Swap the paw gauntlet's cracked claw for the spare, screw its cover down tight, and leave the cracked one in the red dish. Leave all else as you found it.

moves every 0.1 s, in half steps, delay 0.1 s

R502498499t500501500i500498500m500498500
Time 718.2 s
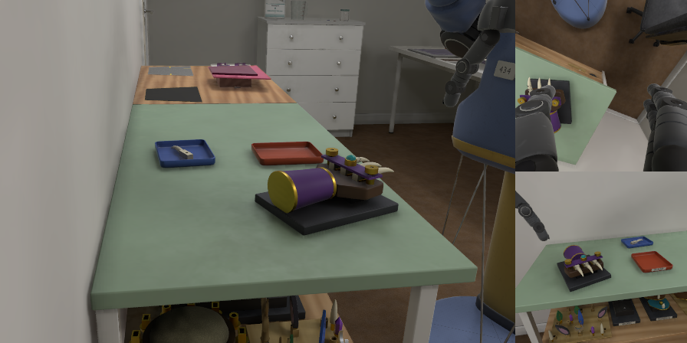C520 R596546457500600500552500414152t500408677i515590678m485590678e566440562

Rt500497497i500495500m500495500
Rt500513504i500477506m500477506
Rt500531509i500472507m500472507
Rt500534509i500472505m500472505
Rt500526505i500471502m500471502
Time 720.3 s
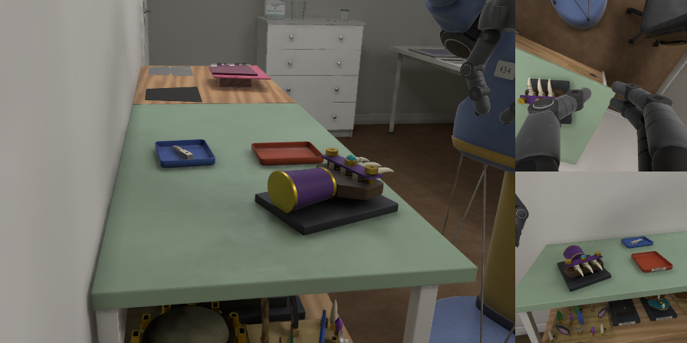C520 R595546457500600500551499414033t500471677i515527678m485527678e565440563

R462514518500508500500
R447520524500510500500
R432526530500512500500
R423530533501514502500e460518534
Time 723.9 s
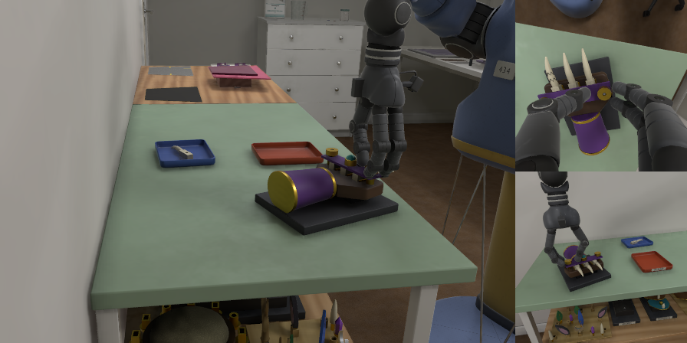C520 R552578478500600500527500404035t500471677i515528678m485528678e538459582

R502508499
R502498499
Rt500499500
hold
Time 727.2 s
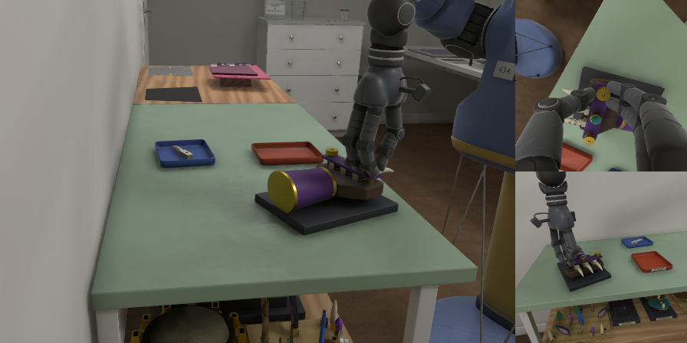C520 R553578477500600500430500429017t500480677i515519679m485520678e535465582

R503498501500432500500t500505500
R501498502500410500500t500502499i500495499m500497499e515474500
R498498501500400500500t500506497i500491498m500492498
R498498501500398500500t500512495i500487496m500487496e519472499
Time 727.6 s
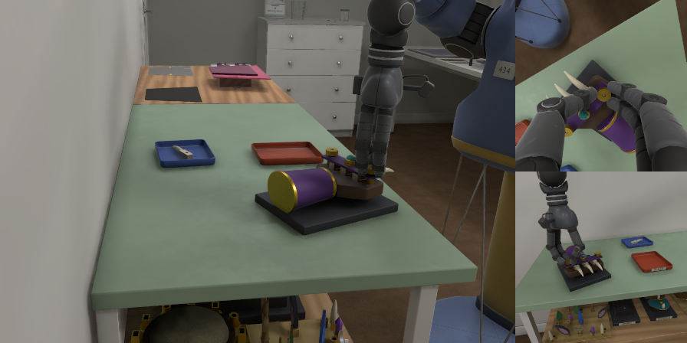C520 R553578478500600500483500402015t500483676i515519678m485520678e538459582

R498498501500398500500t500513494m500487495
R498496501500400500500t500514494i500489496e522470495
R498496501500400500500
R499496498500398500500m500488496e527470491
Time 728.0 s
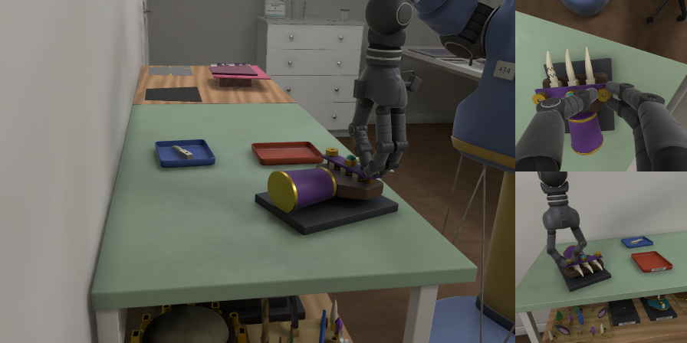C520 R552578478500600500555500416012t500483676i515517678m485519678e543452581

R499496498500400500500
R499496498500398500500e530470488
R499496498500400500500
R501496497500398500500e533470485
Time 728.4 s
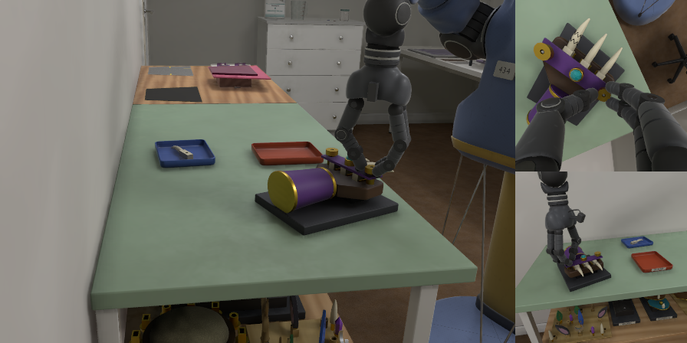C520 R552578477500600500597500476012t500483676i515517678m485519678e550445579

R501496497500398500500
R503496497500398500500e536472483
R504496498500398500500
R504496498500406500500e536474483
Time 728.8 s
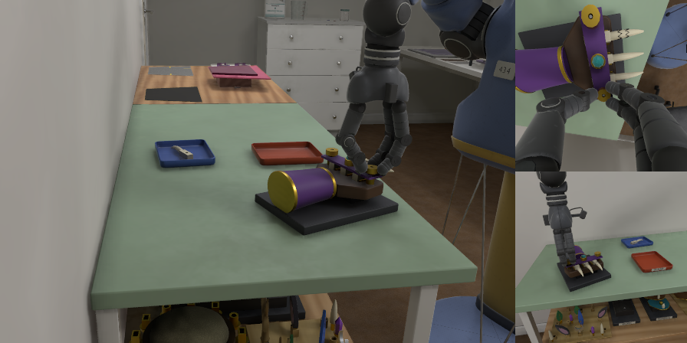C520 R552578476500600500587500549012t500483676i515516678m485519678e557438577

R504498498500442500500
R503496501500478500500
hold
hold
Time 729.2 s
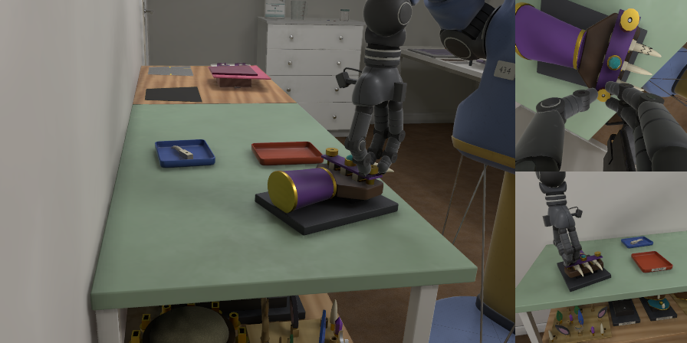C520 R552578476500600500571500570012t500483676i515516678m485519678e561436576

R504498498500460500500t500513495i500492497
R507498497500420500500t500511495i500493497m500489496e533482480
R507496497500406500500t500510496m500490497e542476476
R508496499500404500500i500494498e543478478
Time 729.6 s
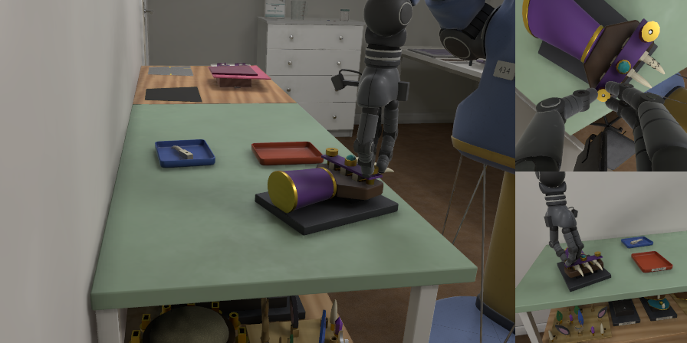C520 R552578476500600500532500595012t500482676i515516678m485519678e567432573

R508498499500402500500m500491497e541480479
R506496500500402500500t500510496m500492497e543480478
R506496500500404500500
R507496501500402500500i500495498
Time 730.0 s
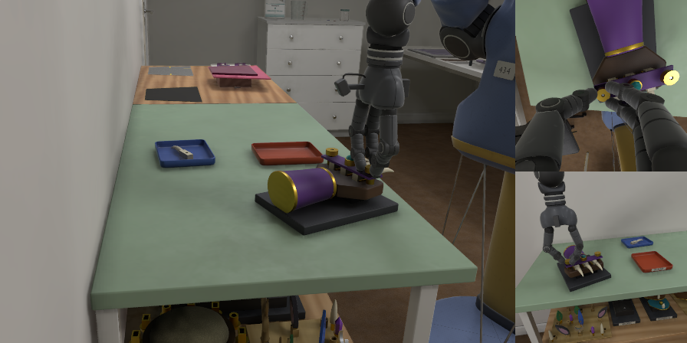C520 R553578476500600500462500592013t500482676i515516678m485519678e576427569

R507498501500402500500
R505498502500402500500
R505496502500404500500t500509497e529492482
R505496502500404500500e511498491
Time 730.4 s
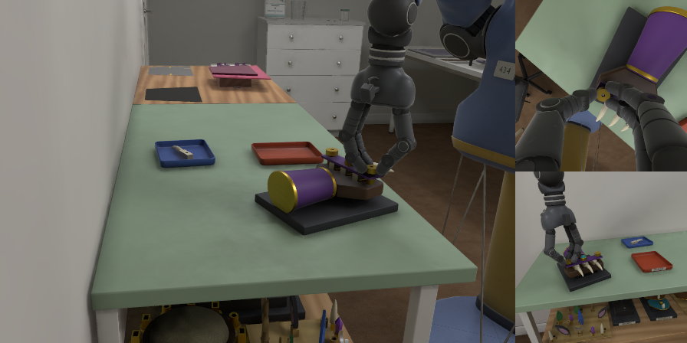C520 R554578476500600500410500544013t500482676i515517678m485519678e585423565

R503498503500402500500e500502496
R503498503502402499500e495504498
R503496503502402499500e495504498
R503498503500408500500e496504500
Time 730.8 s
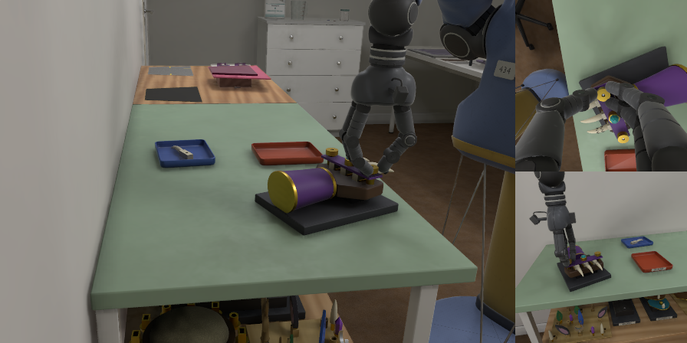C520 R554578477500600500404500473013t500482676i515517678m485519678e585423566

R503498501500444500500
R503496501500480500500
Rt500508497i500495498m500493497
Rt500506498i500496499m500494498
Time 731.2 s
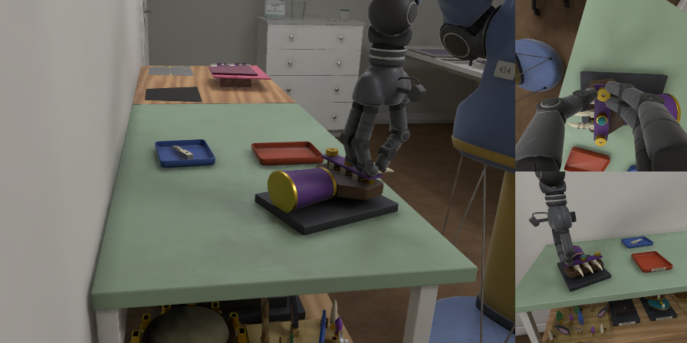C520 R554578477500600500413500450013t500483676i515517678m485519678e586423566

R502498499500502500500t500505498i500497499m500495498
R502498499500512500500t500502500i500499500m500498500e471514508
R502498499500528500500t500499500i500501500m500501500e441526520
R501498497500562500500t500498500i500502500m500502500e395550538
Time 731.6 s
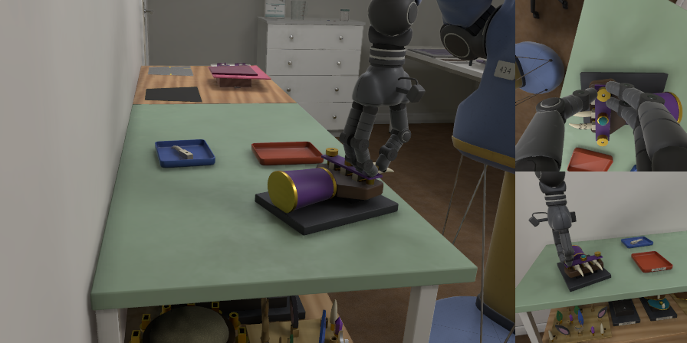C520 R554578477500600500409500459015t500482677i515517678m485520679e580425568

R501498497500592500500t500497500i500504500m500503500e364578547
R500498500501604502500t500496500i500504500m500503500e389574534
R502498499501606502500
R507496495501606502500t500498499m500500499
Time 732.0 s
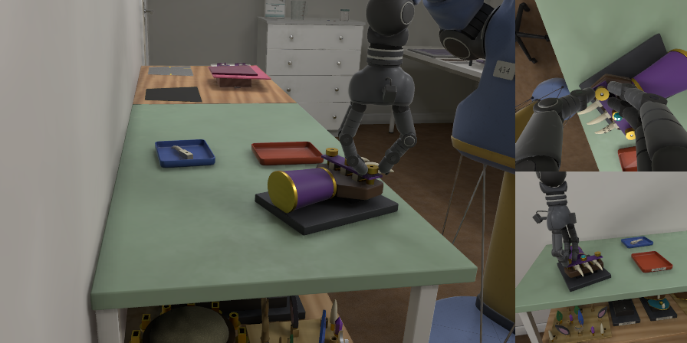C520 R553578477500600499404500529023t500477677i515521678m485524679e558438577

R504498494501606502500i500501500
R500498496500604500500t500499500i500501500m500499500
R499500498500604500500e467538503
R500500500500604500500
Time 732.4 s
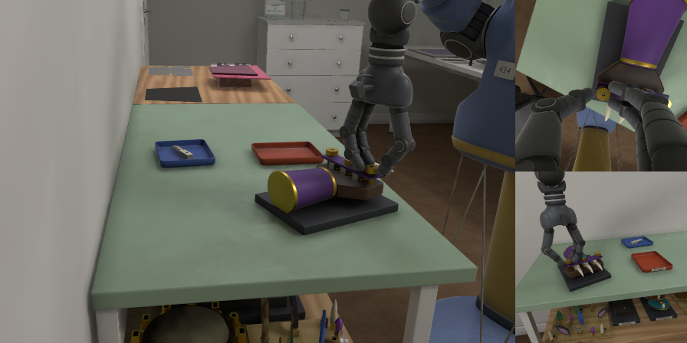C520 R553578476500600500453501588024t500476676i515522678m485523678e550445579

R502498499500604500500
R500496500502604499500e470536501
R500498500503604501500
R500498500501600502500
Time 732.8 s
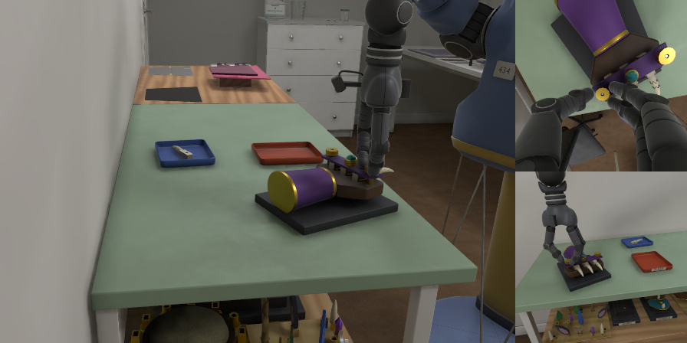C520 R553578476500600500528500596024t500476677i515522678m485523678e543453580

R500498500501594502500
R499498503500590500500e488518498
R503500501500592500500
R504498500501598502500e485524500
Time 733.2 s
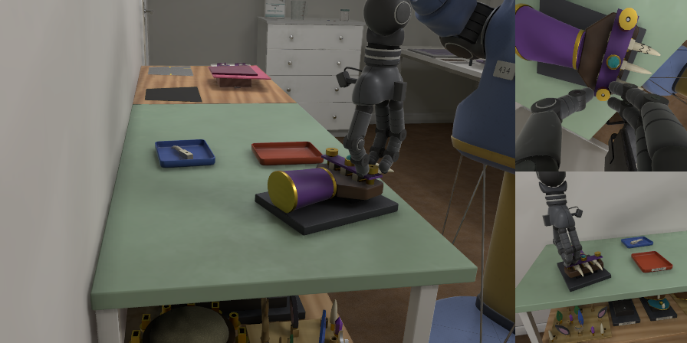C520 R552578476500600500583500555024t500476677i515522678m485523678e539458581

R503498501501600502500
R501498502500600500500
R502498504500600500500e479532502
R503498503500600500500
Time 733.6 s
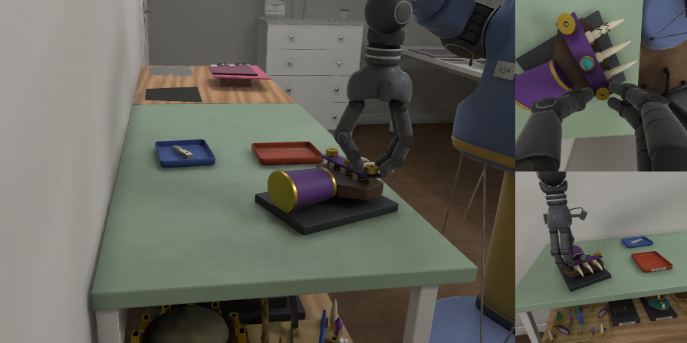C520 R552578477500600500599500484024t500476677i515522678m485523678e535464582

R506498500501598502500
R506500500500600500500e486530497
R504498500500600500500
R503496503500600500500
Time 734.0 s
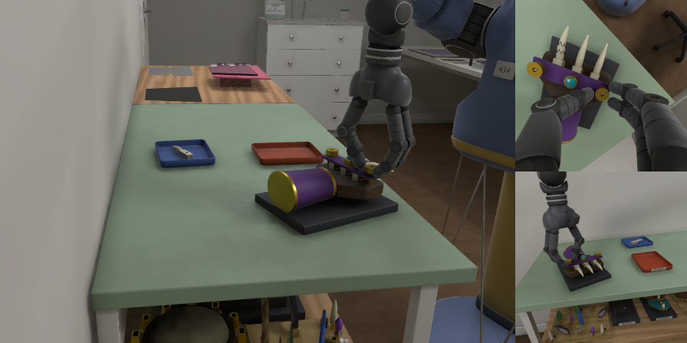C520 R552578477500600500562500422024t500476677i515522678m485523678e532470582

R504498500500600500500
R504500500500596500500e490526496
R506500500501590502500e500504496
R506498498501590502500e507490495
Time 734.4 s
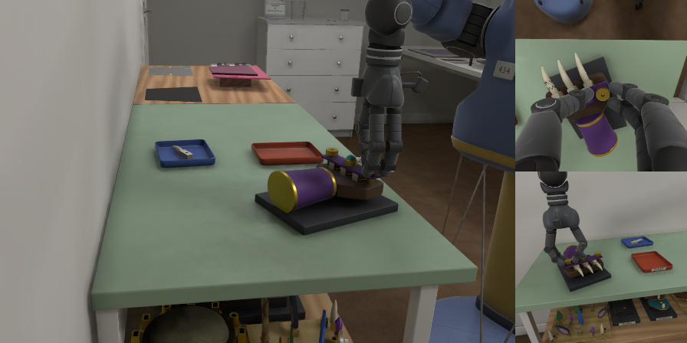C520 R553578478500600500496500400024t500476677i515522678m485523678e530474582

R506498498500594500500e500502496
R504498498500584500500
R502498499500548500500
hold
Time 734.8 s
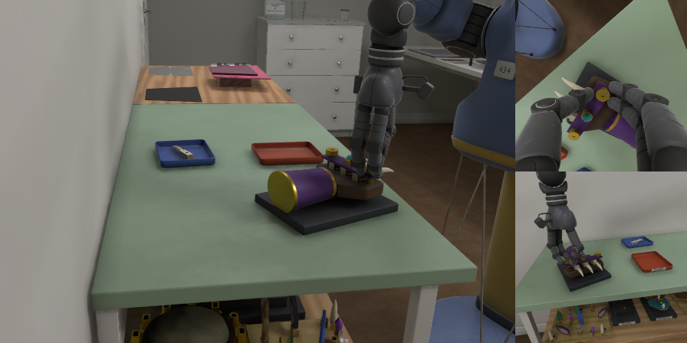C520 R553578477500600500444500417024t500476677i515522678m485523678e530475582

hold
R503498501500496500500t500502500i500497500m500497500e504492500
R501498502500494500500t500505500i500494500m500494500e510478503
R500498500500482500500e513472501
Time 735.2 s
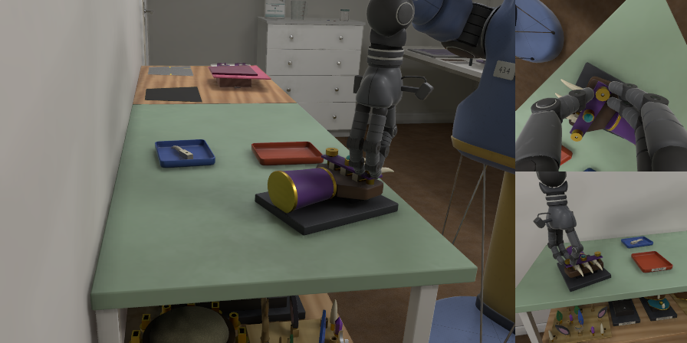C520 R553578477500600500445500416020t500478677i515520678m485521678e531472582

R502496499500466500500t500505500i500494500m500494500e504488500
R501498502500440500500t500499500i500500499m500494500
R501498502500416500500t500502499i500497499m500498499
R500498500500404500500t500506498i500494498m500496498e513478499
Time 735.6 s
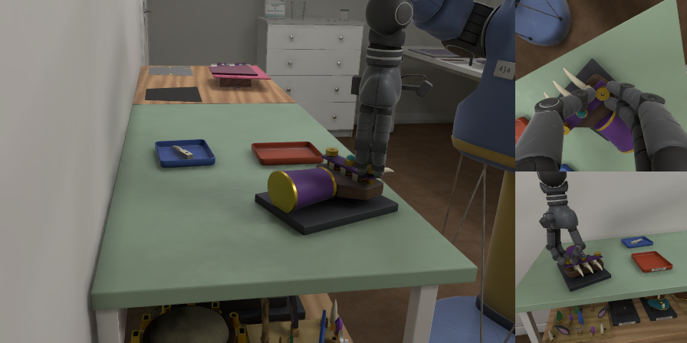C520 R552578478500600500485500401016t500479677i515520679m485516679e532469582

R502498499500400500500t500510497i500490497m500494497
R503496501500398500500t500510496m500493497
R501496502500398500500i500490496m500493497e516472498
R502498499500400500500
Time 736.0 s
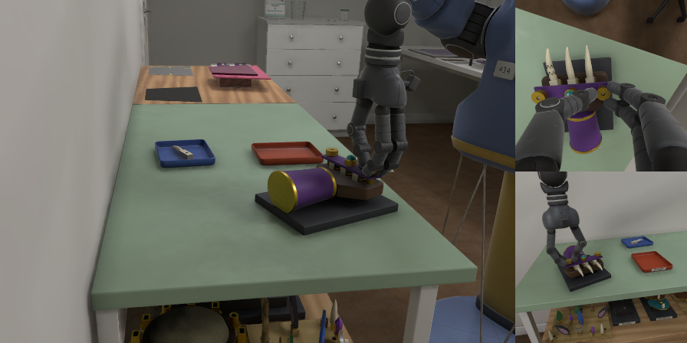C520 R552578477500600500556500417013t500482676i515519679m485516678e536463582

R502496499500400500500t500508497i500489496e521470494
R502496499502400499500
R502496499500398500500
R502496499500398500500e523470493
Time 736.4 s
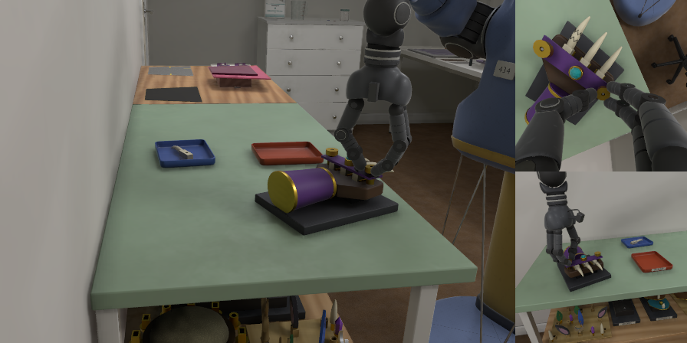C520 R552578477500600500597500477013t500482676i515519678m485516678e540456581

R500496500500398500500
R502496499500400500500e529468491
R502496499500400500500
R503496501501400502500
